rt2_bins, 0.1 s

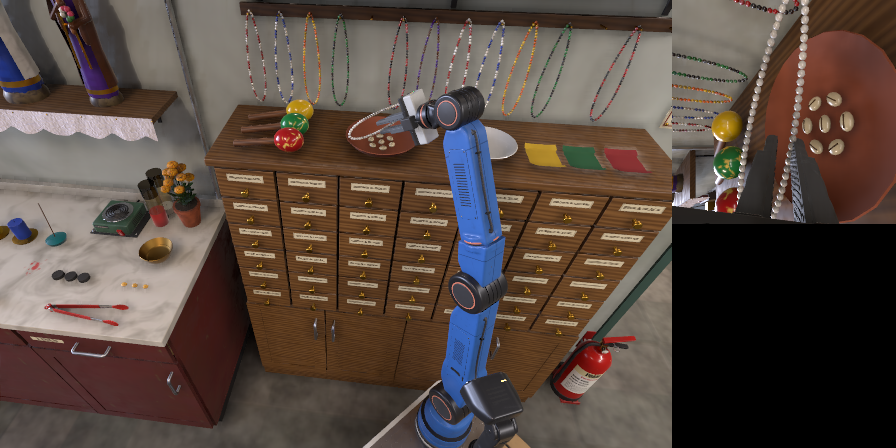R 774 -86 1467, 84 2 -54, -54 -10 -84, 15. Camera 54 654 2055, 57 -45 -69, -62 -79 0

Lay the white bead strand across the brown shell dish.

0 128 128 127 129 129 128 255
